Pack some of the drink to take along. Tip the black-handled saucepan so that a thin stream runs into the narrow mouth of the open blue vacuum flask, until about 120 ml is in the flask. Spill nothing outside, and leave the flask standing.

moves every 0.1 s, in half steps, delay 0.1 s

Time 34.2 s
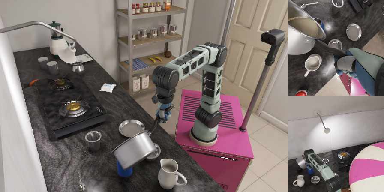C535 R528650411545574450454567558000t535569564i515521565m505533553r491531550l482530547e592604499

R501494503
hold
hold
hold
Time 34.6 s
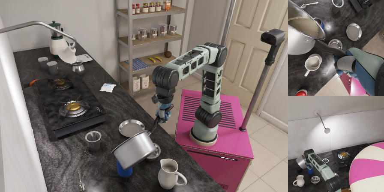C535 R528650411545574450454567558000t535569564i515521565m505533553r491531550l482530547e592604499

hold
hold
R501496503497500503500
hold
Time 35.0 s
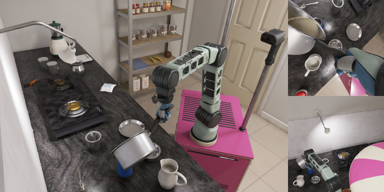C535 R528650411545574450454567558000t535569564i515521565m505533553r491531550l482530547e592604499

hold
R501494503497500503500
hold
R501494503497500501500
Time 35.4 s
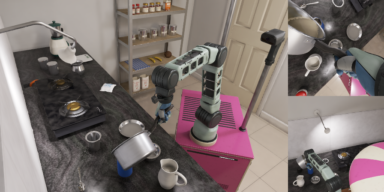C535 R528650411545574450454568558000t535569564i515521565m505533553r491531550l482530547e592604499

R501496503
R500496504497500503500
hold
R501494503497500503500
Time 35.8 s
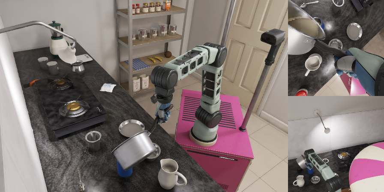C535 R528650411546573449455568558000t535569564i515521565m505533553r491531550l482530547e592604499

hold
R501494503497500503500
hold
R500494504497500503500
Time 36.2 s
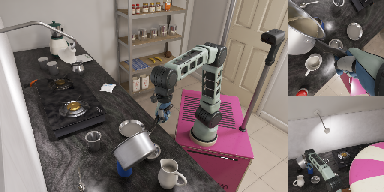C535 R528650411546572449455569557000t535569564i515521565m505533553r491531550l482530547e592604499

hold
R501496503497500501500
R501496503
R501494503497500503500
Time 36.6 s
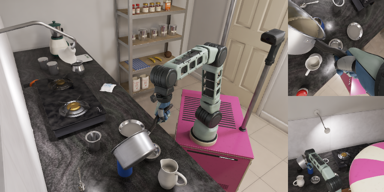C535 R528650412547572449456569557000t535569564i515521565m505533553r491531550l482530547e592604499

R501494503
R501494503497500503500
hold
R500494504495500502500
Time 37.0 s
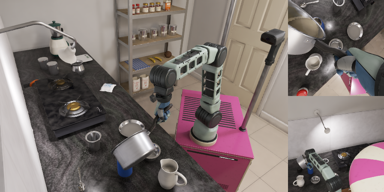C535 R527650412547571448456570556000t535569564i515521565m505533553r491531550l482530547e592604499

hold
hold
hold
R501496503497500501500
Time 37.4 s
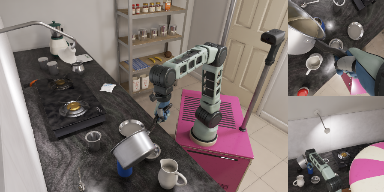C535 R527650412547571447456571555000t535569563i515521565m505533553r491531550l482530547e592604499

hold
R500494504
hold
R501494503497500503500
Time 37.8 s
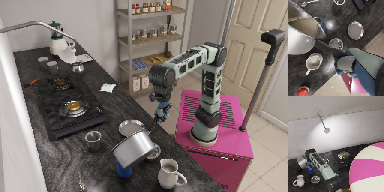C535 R527650412548570447457571555000t535569563i515521565m505533553r491531550l482530547e592604499

hold
hold
R500494504497500503500
R500494504495500502500
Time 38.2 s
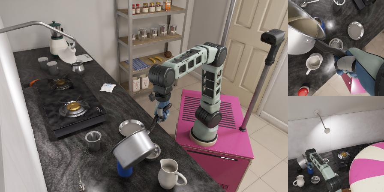C535 R527649412548570447457572555000t535569563i515521565m505533553r491531550l482530547e592604499

hold
R501496503497500501500
hold
hold
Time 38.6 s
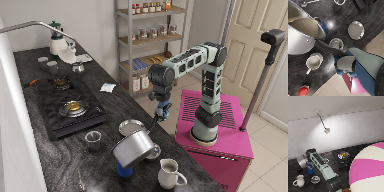C535 R527649413549569446458573554000t535569563i515521565m505533553r491531550l482530547e592604500

R501494503497500503500
hold
R501494503497500503500
hold
